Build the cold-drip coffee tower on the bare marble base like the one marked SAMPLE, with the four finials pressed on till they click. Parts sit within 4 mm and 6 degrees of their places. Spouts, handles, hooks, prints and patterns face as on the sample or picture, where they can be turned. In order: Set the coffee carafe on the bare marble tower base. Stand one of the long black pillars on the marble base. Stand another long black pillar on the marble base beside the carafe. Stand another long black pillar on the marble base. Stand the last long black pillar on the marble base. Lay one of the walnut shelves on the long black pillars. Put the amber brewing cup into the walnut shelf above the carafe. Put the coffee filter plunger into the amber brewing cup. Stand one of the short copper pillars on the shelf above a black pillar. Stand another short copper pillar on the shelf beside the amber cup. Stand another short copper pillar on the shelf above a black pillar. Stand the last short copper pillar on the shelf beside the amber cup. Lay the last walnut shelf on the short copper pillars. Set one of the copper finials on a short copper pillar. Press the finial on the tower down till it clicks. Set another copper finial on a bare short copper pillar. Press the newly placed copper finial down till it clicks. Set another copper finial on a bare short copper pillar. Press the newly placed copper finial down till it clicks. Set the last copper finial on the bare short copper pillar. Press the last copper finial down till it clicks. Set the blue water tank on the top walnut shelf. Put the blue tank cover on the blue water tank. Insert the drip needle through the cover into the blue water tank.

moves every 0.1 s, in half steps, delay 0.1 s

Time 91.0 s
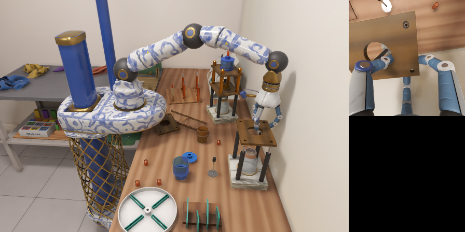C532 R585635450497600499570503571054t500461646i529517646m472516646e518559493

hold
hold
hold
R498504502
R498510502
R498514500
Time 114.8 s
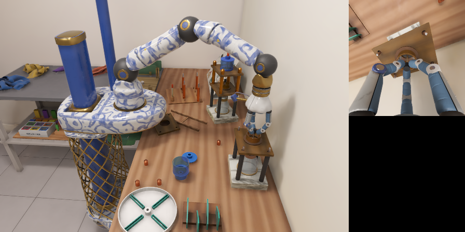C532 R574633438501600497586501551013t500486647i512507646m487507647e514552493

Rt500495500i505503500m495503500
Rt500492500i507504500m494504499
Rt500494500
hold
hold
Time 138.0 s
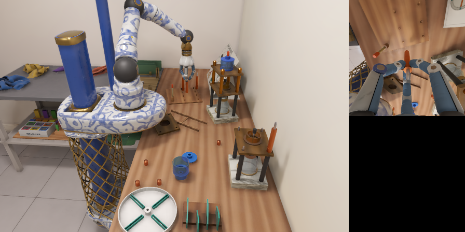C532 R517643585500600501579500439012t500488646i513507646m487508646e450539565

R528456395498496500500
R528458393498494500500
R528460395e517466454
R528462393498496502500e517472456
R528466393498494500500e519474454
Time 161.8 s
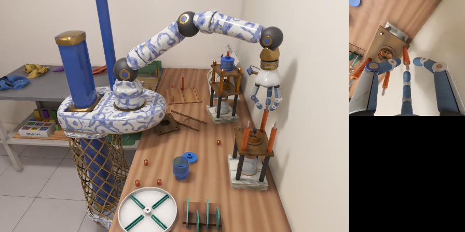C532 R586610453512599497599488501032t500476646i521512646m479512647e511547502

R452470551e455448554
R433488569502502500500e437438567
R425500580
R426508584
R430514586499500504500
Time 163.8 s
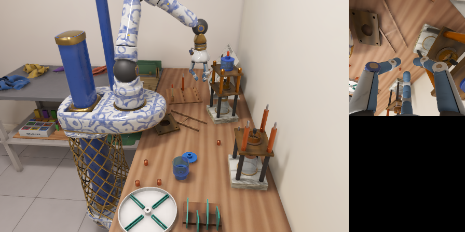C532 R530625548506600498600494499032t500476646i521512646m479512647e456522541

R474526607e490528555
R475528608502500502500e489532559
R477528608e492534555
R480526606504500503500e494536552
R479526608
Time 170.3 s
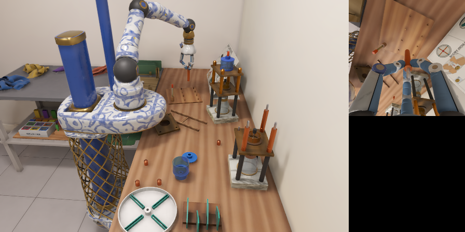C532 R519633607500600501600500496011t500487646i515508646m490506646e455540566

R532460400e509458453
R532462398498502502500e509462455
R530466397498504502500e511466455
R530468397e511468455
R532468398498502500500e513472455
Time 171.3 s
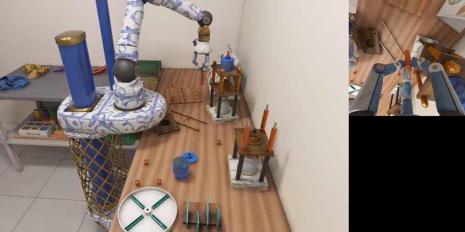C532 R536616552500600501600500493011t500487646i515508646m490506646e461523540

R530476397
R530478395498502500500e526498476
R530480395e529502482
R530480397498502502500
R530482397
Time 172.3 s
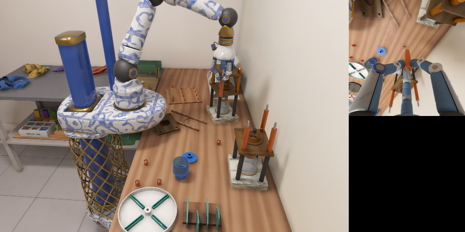C532 R553606493499600500599501489011t500487646i515508646m490506646e482526527

R530492393e560524463
R530496393i483489489m517491489e561528457
R530502395e560532451
R530506397500502500500e557536446
R527512405e553538445
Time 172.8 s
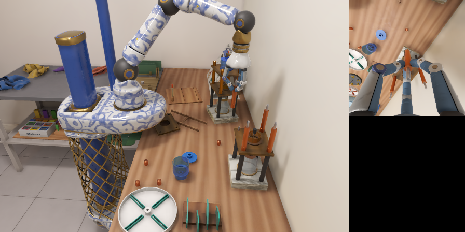C532 R561605468499600501599501488011t500487646i515508646m490506646e499534514

R523518416
R517518442498500498500
R509514467
R504508484
hold
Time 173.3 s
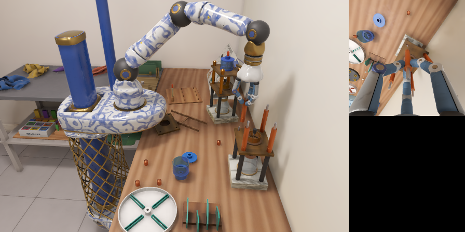C532 R566610451499600501599501487011t500487646i515508646m490506646e506541505

hold
hold
hold
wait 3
R498498502
hold
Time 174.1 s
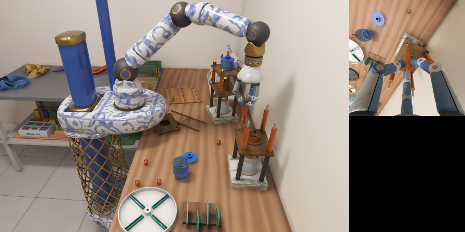C532 R566610451500600500599500487011t500487646i515508646m490506646e506541505

hold
hold
R497508506
R492518513
R491526519
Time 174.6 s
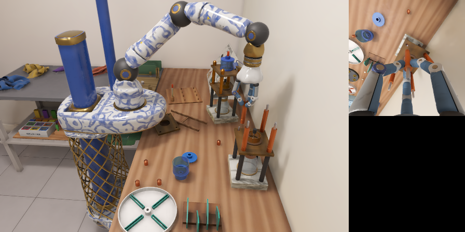C532 R565612452500600500599500487011t500487646i515508646m490506646e505540506

R491530517
R494528511
R497522504
R498520500
R500520498
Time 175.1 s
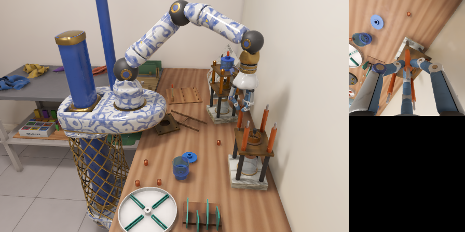C532 R564619455500600500599500487011t500487646i515508646m490506646e505540509

R500522500
R500522500
R500516500t501514492m516491490
hold
hold
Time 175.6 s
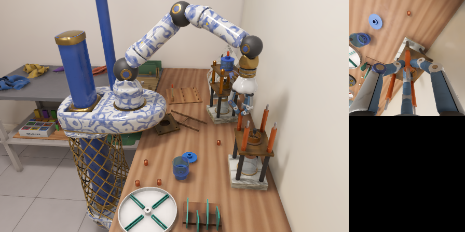C532 R564622455500600500599500487012t500487646i515508645m490506646e506541508

Rt501510495i487492493m512493493
Rt500504498i495497498m504498498
Rt500499500i501500500m499500500
Rt500499500i501500500m499500500
Rt500498500i501501500m499501500
Rt500498500i502501500m499501500
Rt500494500i505503500m494504500
Rt500492500i506504500m492505499
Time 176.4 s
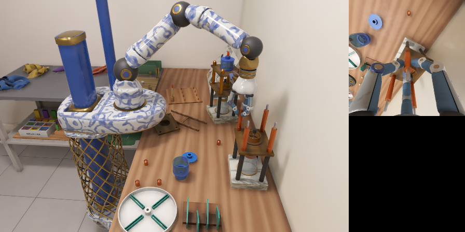C532 R564622455500600500599500487018t500484646i517510646m487507646e506541509

Rm493504500
Rt500497501i501501501
Rt500499501i499499501
hold
hold
hold
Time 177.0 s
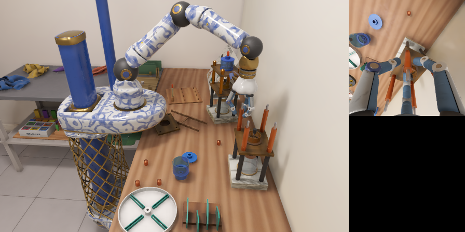C532 R564622455500600500599500487031t500476647i521512647m480512646e506541509

R500492500
R500482500
R500464500e494494501
R500448500e490492500
R498442500e488488498
R498446500e490488497
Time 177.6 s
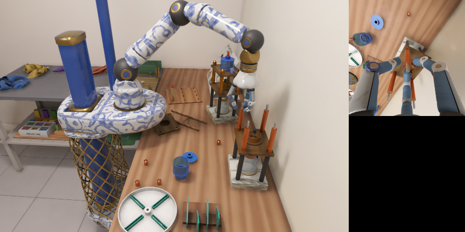C532 R564612455500600500599500487031t500476647i521512647m480512646e504539508

R500458500e493492495
R500474500e497496495
R500488500e498500498
hold
hold
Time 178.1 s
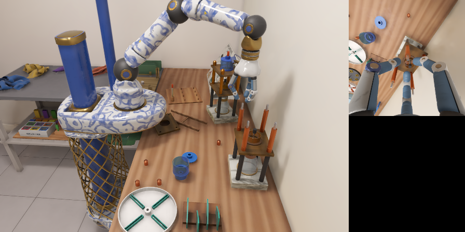C532 R564606455500600500599500487031t500476647i521512647m480512646e503538508

hold
B496499500
B485498501
B470496502
B456493503
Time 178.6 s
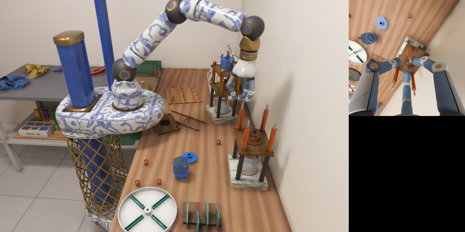C532 R558606455499600500599501487031t500476647i521512647m480512646e497538508

B448492504
B444491504
B448492504
B457493503
B469495502
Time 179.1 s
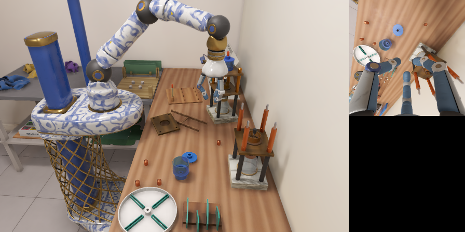C532 R529606454500600500599500489031t500476647i521512647m480512646e469538506

B483498501
hold
hold
hold
hold
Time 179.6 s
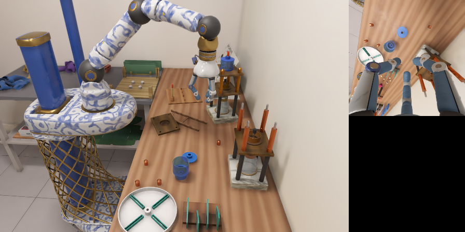C532 R527606454500600500599500489031t500476647i521512647m480512646e465538506

hold
hold
R495494507
R485492518500502500500t500497500i502501500m498501501
R471508534500510500500t500492500i507504500m493504500
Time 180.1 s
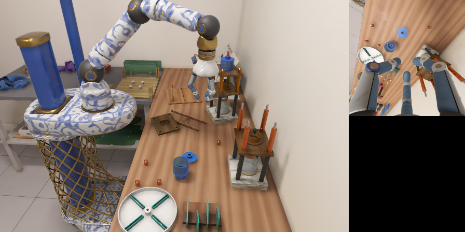C532 R525605456500600500599500488032t500476647i521512647m479512646e463536508

R462526547502520498500t500487500i511507500m488507500
R458540552502530498500t500484500i514509500m485508500
R457546554502534500500t500484500i514508500m486508500
R460546551502536500500
R463544545502536500500
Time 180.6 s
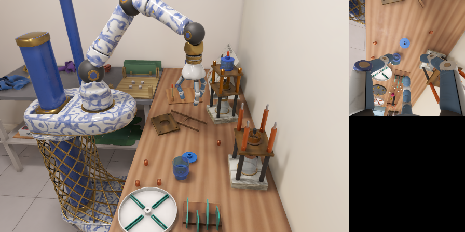C532 R514616470501600502593500463073t500454647i538522647m462522647e454530518

R465542541502536500500e483496534
R468542540504536501500i501501500e485500534
R470542540504536501500
R470542538502536500500
R470540536502536500500
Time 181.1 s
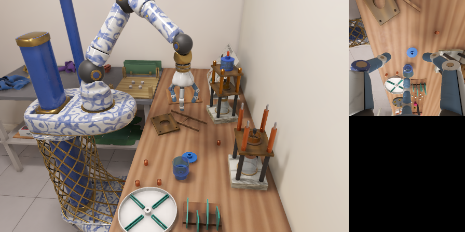C532 R505627481501600503575501434077t500453647i540523647m460523647e449530527

R472540536504536501500
R473540534504536501500
R473540534502536500500
R473540534502534500500
R473542534504534501500e496510528
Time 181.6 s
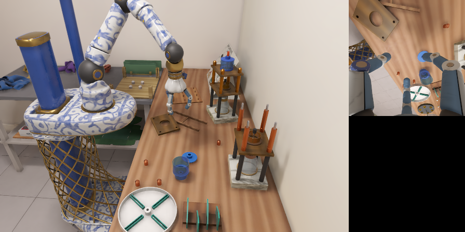C532 R497640491502600505546504411077t500453647i540523647m460523647e447531533

R473542534504536501500e498512526
R472544536504536501500e498510526
R470546536504536501500e500510524
R470548536504536501500e501512522
R470548536504536501500e503514521
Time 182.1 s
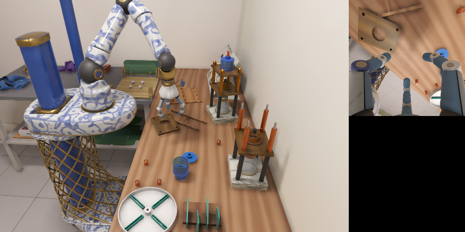C532 R490651500503600507517506402077t500453647i540523647m460523647e447534540

R470550538504536501500e505518521
R470554538504534501500e509520522
R470558540504534501500e511524522
R470560538504532503500e517528521
R473558534504528503500e519530519
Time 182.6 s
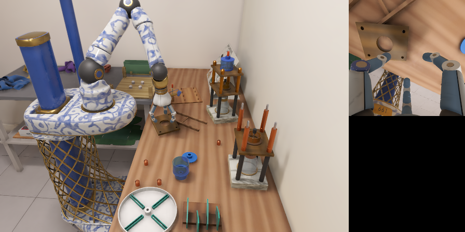C532 R481667511504600509482509402077t500453647i540523647m460523647e449540546

R480546523504520501500e518528515
R488530514502512500500
R495514507
R498504502
hold
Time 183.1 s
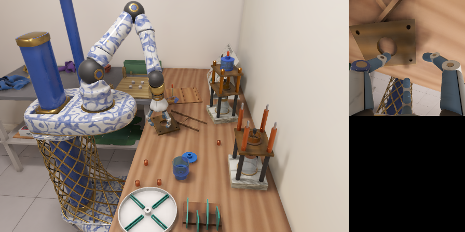C532 R478673514504599509474510404077t500453647i540523647m460523647e452545549

hold
hold
R503512505
R505528509500502500500
R504542511
R501548508
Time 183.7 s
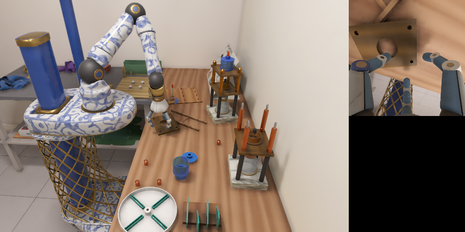C532 R479679516504599509473510404077t500453647i540523647m460523647e455550551

R499542504
R500530502
R500514500
R500504500
R500500500498500500500
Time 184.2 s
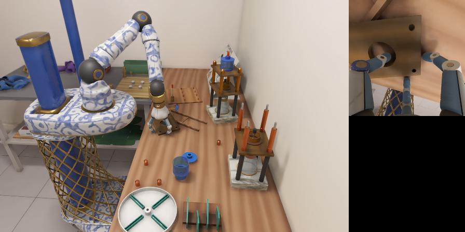C532 R479685516504599509473510404077t500453647i540523647m460523647e459556553

hold
hold
Rt500503500i498499500m502499500
Rt500505500i496497500m504498500
Rt500505500m504498500
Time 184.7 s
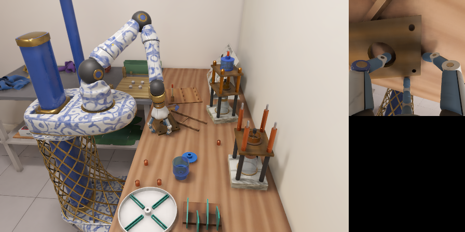C532 R479685516504600508473509404073t500455647i539523647m461522647e459556553

Rt500505500i496497500m504498500
Rt500506500i495498500m504498500
Rt500506500i495498500m504498500
Rt500506500i495497500m504497500
Rt500506500i499499500m504497500
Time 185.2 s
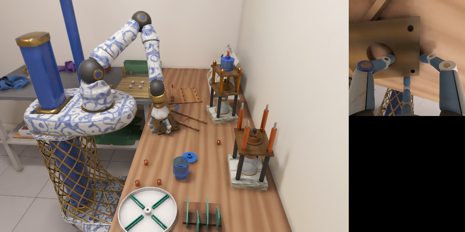C532 R479685516504600508473509404060t500464647i534520647m466519647e459556553

Rt500505498i494496498m506497498
Rt500513495i483490494m516491494
Rt500521492i473484488m526485489
Rt500523492i472483488m526484489
hold
Ri474483489
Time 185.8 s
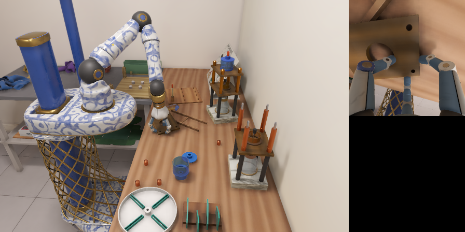C532 R479685516504600508473509404055t500465646i530519646m469519646e459556553

Ri475483489
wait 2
R500488498e494494501
R501474496
R508454487500502500500
R518438472500506500500
R527432454500510500500i476482489m524483490e485454467
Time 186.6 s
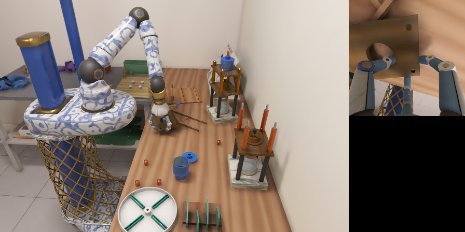C532 R482675512504600508470509405055t500465646i531519646m470519646e455548549

R538432439498512502500
R543438432498514502500
R546444426498514502500
R548454422498514502500
R551464421496514501500e536518477
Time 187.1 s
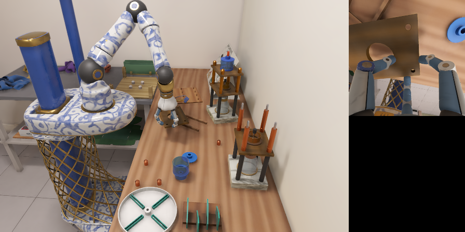C532 R494660493504600506458507409055t500465646i531519646m470518646e458543541

R548478424496512501500
R540490435498508502500i476482489m522483490
R529500454500506500500
R516506472
R508504489
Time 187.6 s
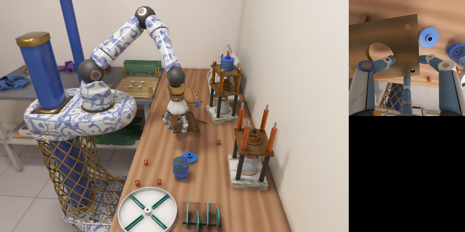C532 R502659480503600504453505412055t500464647i531518646m470518646e467549534

hold
R500500500
hold
Rt500523491i476481489m522482490
B504501500
B510503500
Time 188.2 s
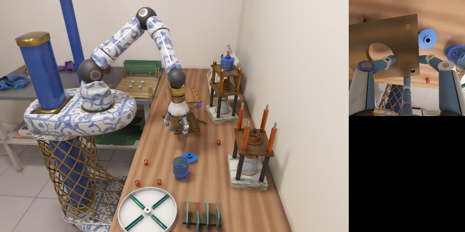C532 R503659479503600504453505412055t500464646i531518646m470517646e468549534

B518506500
B524508500
B531509500
B535510500
B539512500
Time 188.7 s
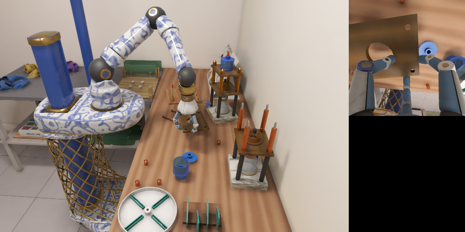C532 R519659483503600504453505412055t500464646i531518646m469517646e482549537

Ri478481489 B541513500
B543514500
B543513500
B541513500
B539512501
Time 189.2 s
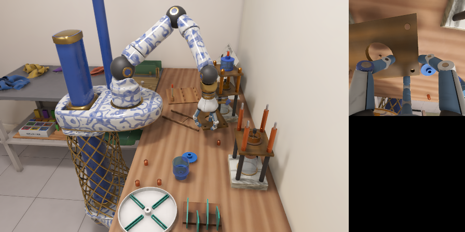C532 R542659489503600504453505412055t500463647i531517646m470517646e505549543

Rm521483490 B535511500
B531509500
B524507500
B518506500
B511504500
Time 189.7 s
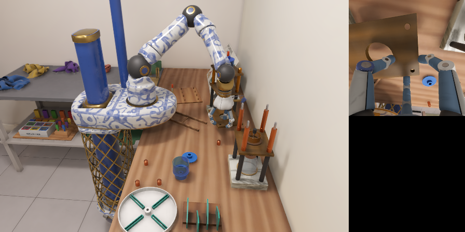C532 R556659492503600504453505412055t500463647i531517646m470517646e520549547

hold
Rt500525491i477482490m520482490
hold
hold
R500486500
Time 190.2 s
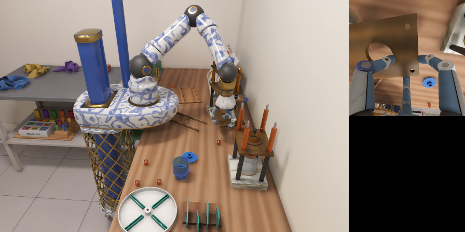C532 R557659493503600504453505412055t500463647i531517646m469516646e521549547

R500470500
R500450500
R500432498
R499414494500504500500
R498400488500506502500e463468506
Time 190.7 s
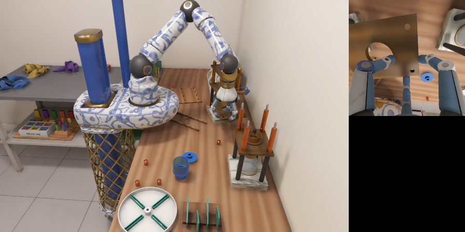C532 R557642491504600504451505413055t500463647i531517646m469516646e514542547

R499394480500508502500e467472503
R500396472500508502500
R500400460500510502500
R500404449498510502500
R499414437500510502500i479482490m519483491
